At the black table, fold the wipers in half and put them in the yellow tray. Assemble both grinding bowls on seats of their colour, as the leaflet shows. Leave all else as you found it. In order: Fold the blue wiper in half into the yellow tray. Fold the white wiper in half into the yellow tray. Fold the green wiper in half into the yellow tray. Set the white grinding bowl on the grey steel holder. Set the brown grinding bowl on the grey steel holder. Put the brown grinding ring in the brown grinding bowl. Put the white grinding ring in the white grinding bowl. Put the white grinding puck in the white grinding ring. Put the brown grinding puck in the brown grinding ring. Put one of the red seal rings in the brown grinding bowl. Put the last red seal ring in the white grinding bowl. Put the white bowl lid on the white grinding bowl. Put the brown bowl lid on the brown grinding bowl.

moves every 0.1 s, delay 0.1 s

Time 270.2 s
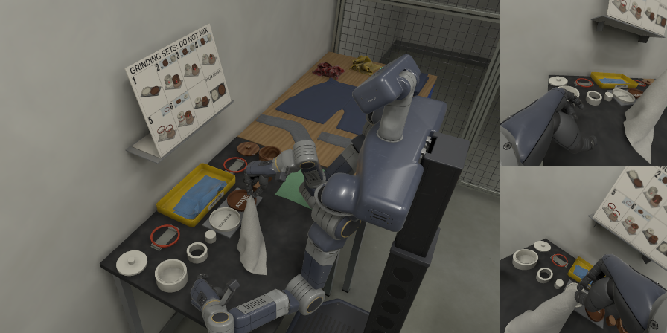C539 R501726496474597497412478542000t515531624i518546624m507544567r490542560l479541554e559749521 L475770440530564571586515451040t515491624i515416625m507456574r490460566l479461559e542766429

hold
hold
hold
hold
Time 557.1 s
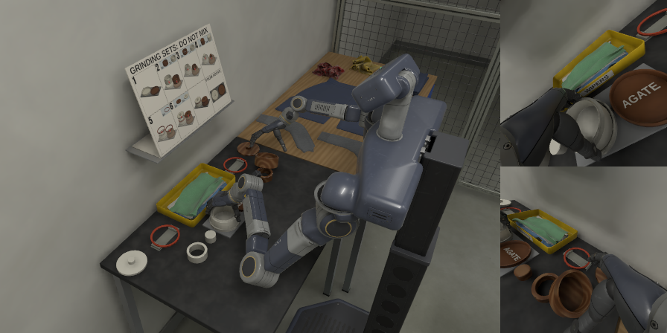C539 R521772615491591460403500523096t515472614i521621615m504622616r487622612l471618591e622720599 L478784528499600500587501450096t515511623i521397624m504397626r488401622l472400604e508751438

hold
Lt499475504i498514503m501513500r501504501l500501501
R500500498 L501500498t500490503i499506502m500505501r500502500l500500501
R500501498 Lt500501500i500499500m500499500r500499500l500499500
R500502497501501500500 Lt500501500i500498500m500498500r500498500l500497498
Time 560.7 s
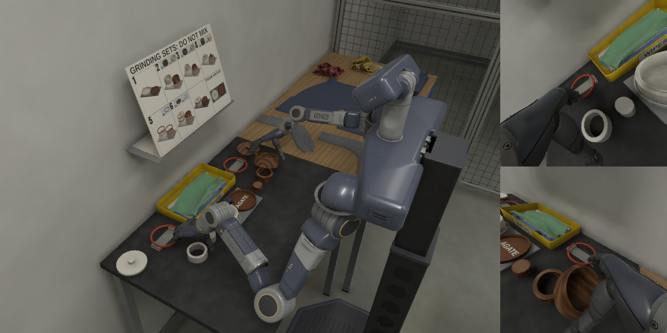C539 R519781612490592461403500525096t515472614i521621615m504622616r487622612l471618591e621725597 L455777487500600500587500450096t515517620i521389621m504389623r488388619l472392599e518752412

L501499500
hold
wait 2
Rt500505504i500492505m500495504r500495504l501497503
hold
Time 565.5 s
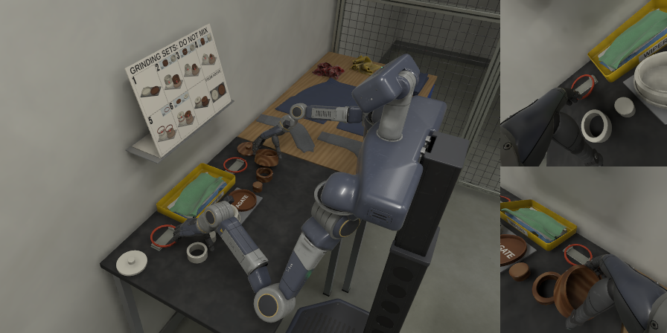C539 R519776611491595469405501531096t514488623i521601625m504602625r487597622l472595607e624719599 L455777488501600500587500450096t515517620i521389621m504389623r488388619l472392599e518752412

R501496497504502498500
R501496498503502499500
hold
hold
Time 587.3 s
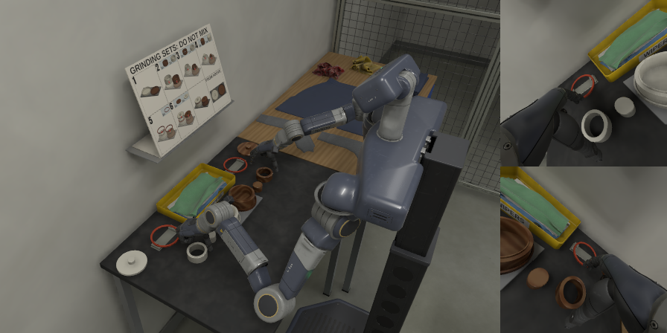C539 R516777593500600500413500550096t516488623i524606624m507607625r490540566l479539560e614711603 L455777487500600500587500450096t515512623i523394624m506393625r490460566l479461560e518752412

R501502500i500493501m500495500 L500503499t500496501i501505501m500506500
R501504500499501500500m500495500 L500504500t500495501m500506500
R501505499m500495500 L500505500i500503500m500501500
R501506499 L501507500t500491502i499504501m500505501r500500499l500500499
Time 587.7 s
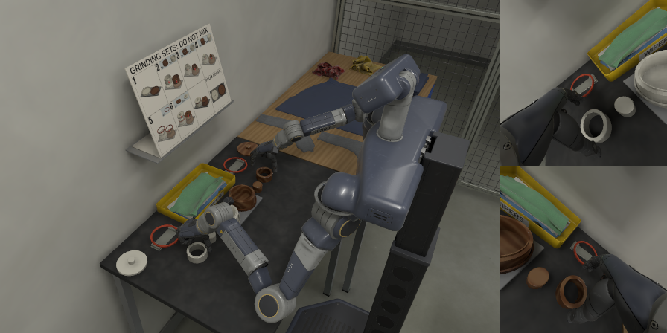C539 R516779594500600499414500550090t515496624i524599625m507601625r490540566l479539560e614712602 L455779488500600500587500450092t515507624i524399625m506400625r490460566l479461560e519753412

R501506500 L501507499t500498500i500502500m500502500r500499500l500500499
R501506500 L500507499500500501500t500493501i500503500m500505500r500500499
R501507499 L500507499t500487501i500506501m500507500r500500497l500500498
R501507499 L501507499t500503499i500499500m500499500r500500501l500500501
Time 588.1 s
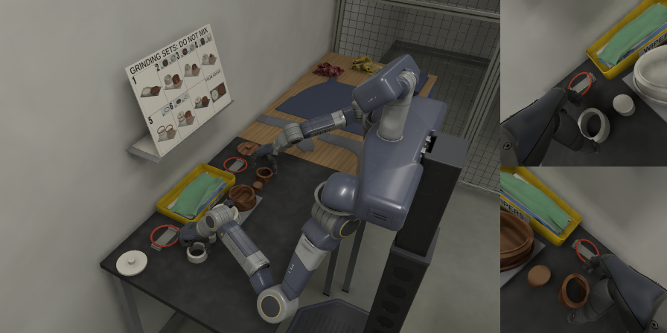C539 R516782594500600499414500550088t515495624i524598625m507599625r490540566l479539560e614714602 L455782488500600500587500450081t515500625i524404626m506404625r490460565l479461559e520754413

R500507499 L501507499
R500506500 L500506499r500500502
R501505500 L500505499
R501504499 L501504500
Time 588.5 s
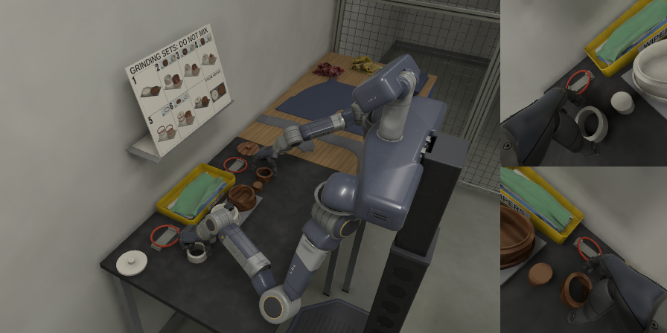C539 R516785594500600499414500550088t515495624i524598625m507599625r490540566l479539560e614716601 L454785487500600500587500450087t515504624i524402626m506402625r490460566l478461560e522755413

R501502499 L501503500
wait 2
R500500499
hold
Rt500506500i500495500m500496500 Lt500495500i500503500m500505500
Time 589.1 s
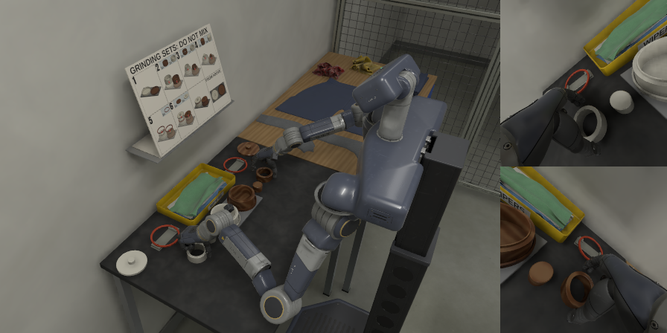C539 R516786594500600499414500550088t515495624i524598625m507599625r490540566l479539560e614717601 L454786488500600500587500450087t515504624i524402626m506402625r490460566l478461560e523755413

Rt500507500i500494500m500495500 Li500504500
Rt500507500i500495500m500495500 Lt500495500m500505500
Rt500507500i500494500m500495500 Lt499495500i500503500m500505500
Rt500507500i500494500m500495500 Lt499495500i500503500m500505500
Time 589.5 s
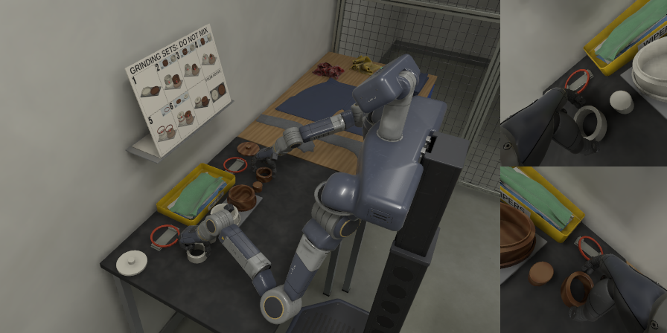C539 R516786594500600499414500550075t515503624i524592625m506593625r490540566l479539560e614717601 L454786488500600500587500450077t516499624i524406626m506407625r490460566l478461560e523755413

Rt500502500i500494500m500495500 Lt500495500i500503500m500505500
Ri500495500m500495500 Lt500501500i500503500m500505500
Rt500502500i500499500m500499500 Lt500501500i500503500m500505500
Rt501516500i500495500m500495499r500500498l500500499 Li500503500m500505500
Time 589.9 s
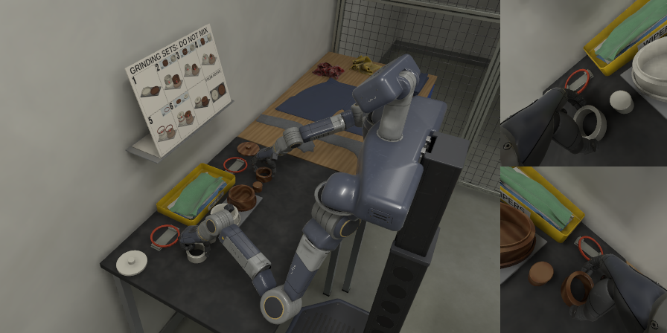C539 R516786594500600499414500550068t515505624i524586625m506588625r490540566l479539560e614717601 L455786488500600500587500450070t515497624i524410626m506414625r490460566l478461560e523755413

Rt502530497i499488500m500490498r500500497l500500497 Li500503500m500499500
Rt503538493i499482499m500484497r500500497l501500497 Li500504500m500499500
Rr500500497
Rt503536493i498480498m499482497r500500497l501501497 Li500504500
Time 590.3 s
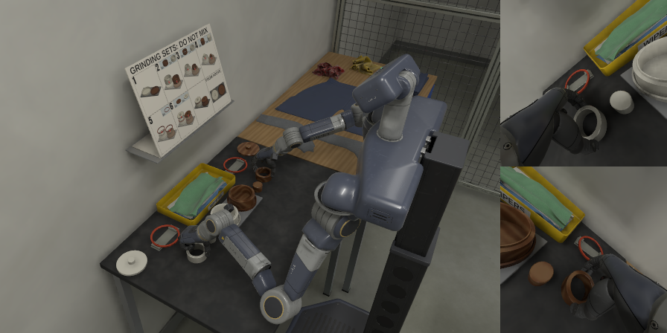C539 R516786594500600499414500550064t515509624i524587625m506588625r490540563l479539557e614717601 L454786488500600500587500450068t515497624i524414626m506414625r490460566l478461560e523755413

Rr500500497 Lt500493501i500502500m500503500
Rr500500497l500500498 Lt501480500i499508500m500509499r500500497l501500498
Rm500482497r500500497l500500498 Lt502467496i499514498m500515497
Lt502464494i499517498m500517496r500500497l501500497
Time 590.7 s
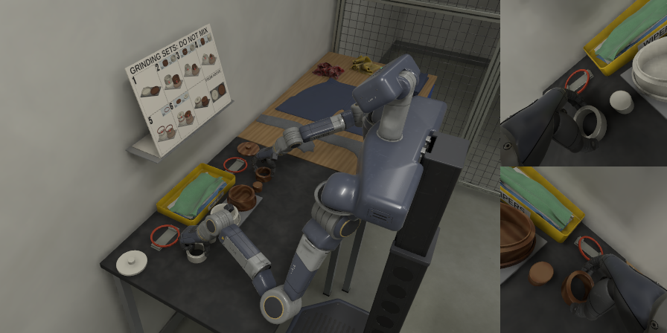C539 R516786594500600499414500550064t515509624i524587625m505587625r490540560l479539554e614717601 L455786488500600500587500450064t515494625i524415626m506415625r490460565l479461559e523755413

Lt502464494i499518498m500518496r500500497l501500497
Rr499501498l500501499 Lr500500497
Li498518498r500500497l500500498
Lm499518496r500500497l500500498
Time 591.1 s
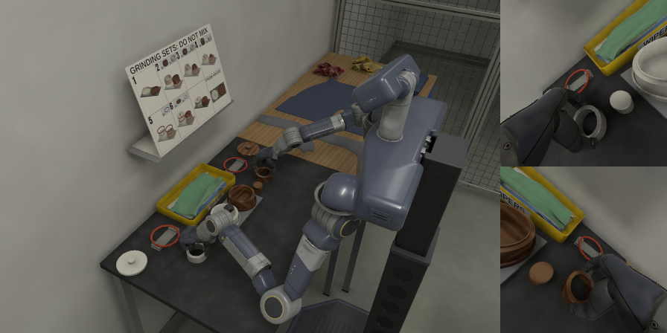C539 R516786594500600499414500550064t515509624i524587625m506587625r490541557l479540552e614717601 L455786488500600500587500450063t516493625i524416625m507415625r490460561l479461555e523755413

Rt502536492r500502499l500501499
Lr500499497l500499498
hold
hold
Lr500499499l500499499
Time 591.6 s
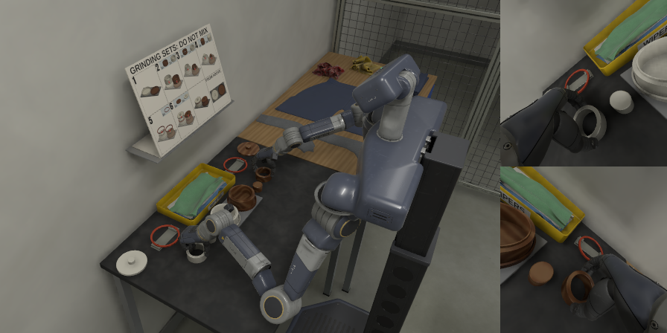C539 R516786594500600499414500550064t515509624i524587625m506587625r490542556l478542551e614717601 L455786488500600500587500450063t515493625i524416625m506415625r490459557l479460552e523755413

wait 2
L501496499t501465494r499499499l500499499
L501492499
L501487499
L501484500
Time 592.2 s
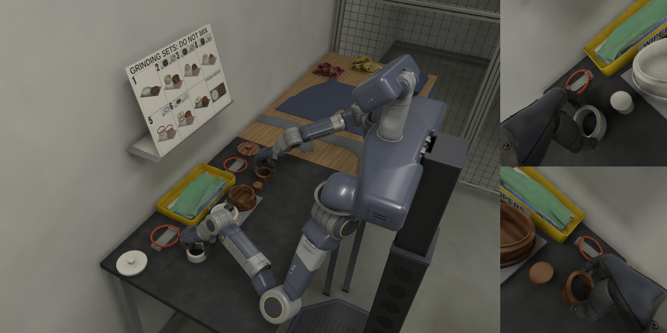C539 R516786594500600499414500550064t515509624i524587625m506587625r490543556l478542551e614717601 L455785488500600500587500450063t515493625i524416625m506415625r490458556l478458551e522755413

L502482502
L503482504e488492499
L505483507
L506483509
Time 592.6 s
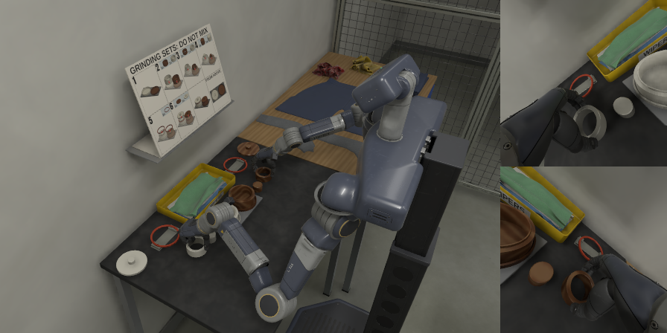C539 R516786594500600499414500550064t515509624i524587625m506587625r490543556l478542551e614717601 L455778489500600500587500450063t515493625i524416625m506415625r490458556l478458551e519753413

L507485511
L508487512
L509490513
Rt501536493m501482497 L508492513
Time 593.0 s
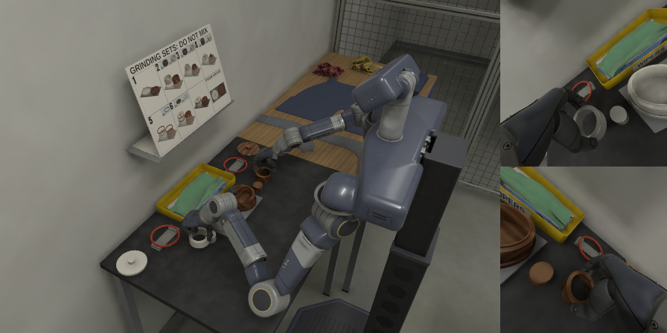C539 R516786594500600499414500550064t515509624i524587625m506587625r490543556l478542551e614717601 L458772493500600500587500450063t515493625i524416625m506415625r490458556l478458551e514751415

L508494513
L509494513
L510495515
L510496516e491495509
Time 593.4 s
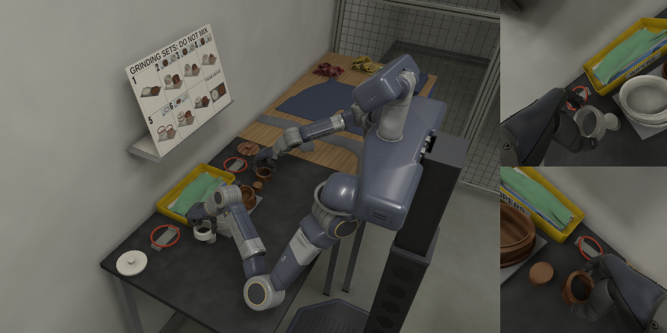C539 R516786593500600499414500550064t514509624i524587625m506588625r490543556l478542551e614717601 L461769500500600500587500450063t515493625i524416625m506415625r490458556l478458551e511750419

L510497515
L510497515
L510497516
L509498515
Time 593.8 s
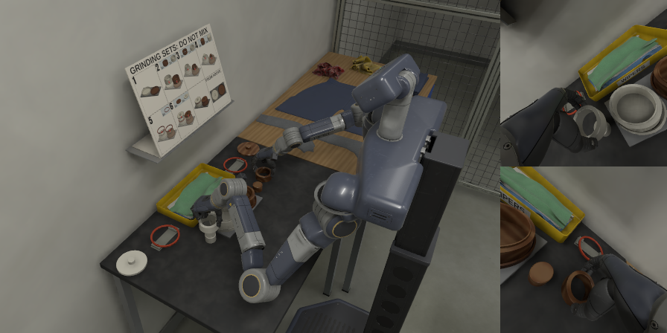C539 R516786594500600499414500550064t514509624i524587625m507588625r490543556l478542551e614717601 L465768507500600500587500450063t515493625i524416625m506415625r490458556l478458551e508748424

L509499515
Rt504536493i498480498 L510499515
L510499515
L509499515
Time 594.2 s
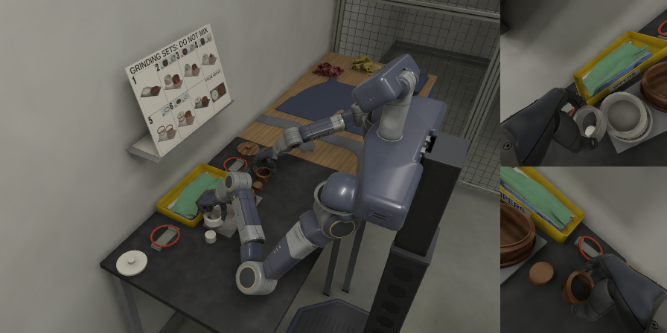C539 R516786594500600499414500550064t514509624i524587625m507588625r490543556l478542551e614717601 L469768514500600500587500450063t515493625i524416625m506415625r490458556l478458551e506748429

L509499515e493495512
R501499499 L509499515
L509499514
L510500514
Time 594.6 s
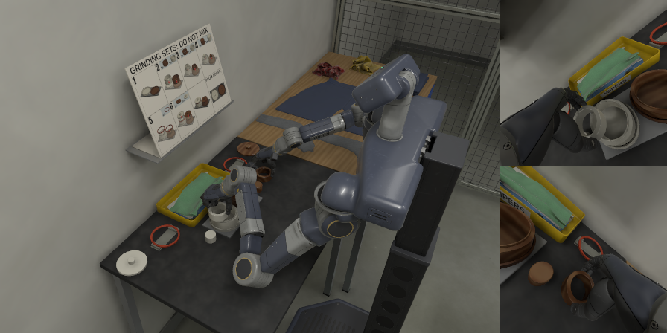C539 R516786594500600499414500550064t514509624i524587625m507588625r490543556l478542551e614717601 L473768521500600500587500450063t515493625i524416625m506415625r490458556l478458551e504746435

L509503513
L508506511
L505509506
L502510502
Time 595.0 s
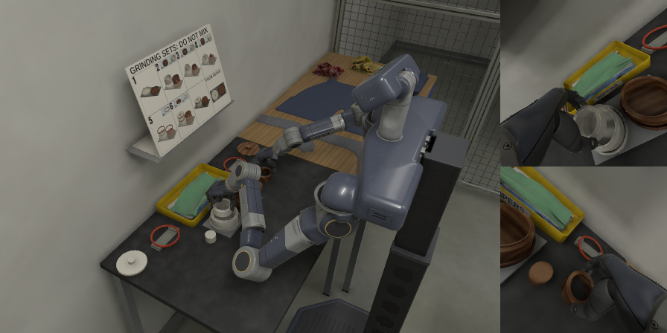C539 R516786594500600499414500550064t514509624i524587625m507588625r490543556l478542551e614717601 L476770527500600500587500450063t515493625i524416625m506415625r490458556l478458551e503746440

L501509499
L501507498
hold
L500500499
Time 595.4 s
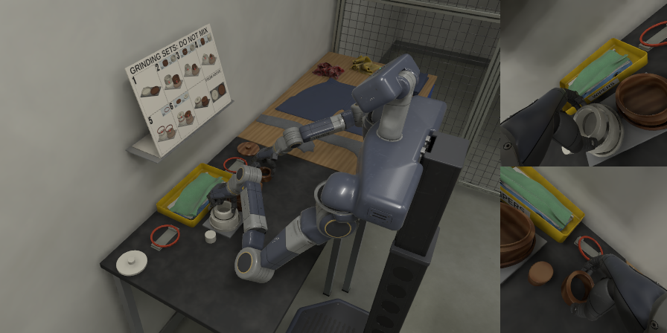C539 R516786594500600499414500550064t514509624i524587625m507588625r490543556l478542551e614717601 L477774528500600500587500450063t515493625i524416625m506415625r490458556l478458551e505748440

L500499499
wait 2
L501500499
L501501499
L500502499
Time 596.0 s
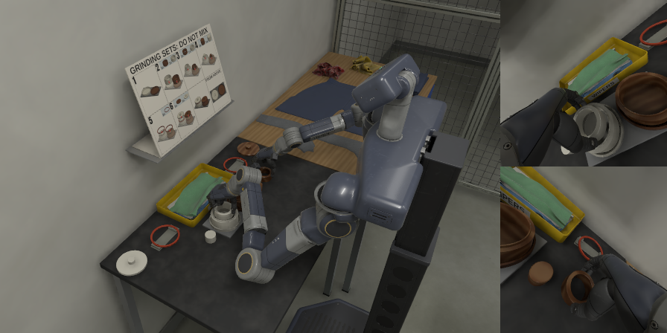C539 R516786594500600499414500550064t514509624i524587625m507588625r490543556l478542551e614717601 L477775528500600500587500450063t515493625i524416625m506415625r490458556l478458551e505748439

L500502499
hold
hold
hold
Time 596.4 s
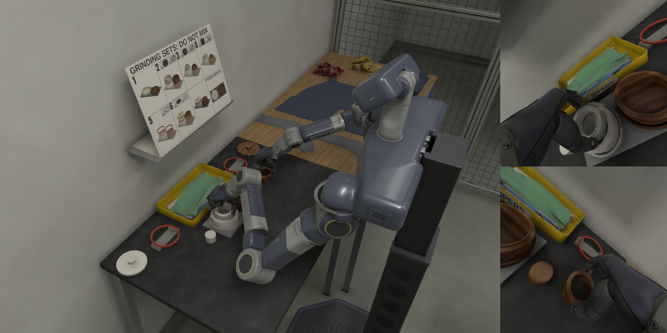C539 R516786594500600499414500550064t514509624i524587625m507588625r490543556l478542551e614717601 L477776528500600500587500450063t515493625i524416625m506415625r490458556l478458551e506748439

R501495499 L501499499t500482499i499509500m500509499
R501491499 Lt499500500i500501500m500501500
R500487499501499500500t504536492i497480498e498491503 Lt500501500i500499500m500499500
R500485499e498488504 Lt500502500i500497500m500497500
R499483497e497490503 Lt500502500i500496500m500496500
